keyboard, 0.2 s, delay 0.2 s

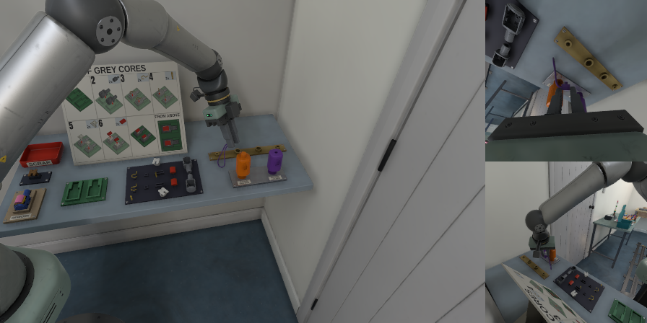R -1 524 681, 32 92 -23, 51 4 86, 15. Base. Camera 617, 3 66 75, 100 -5 0

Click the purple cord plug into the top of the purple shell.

> d24 r9 w1 k4 e2 l6 x15
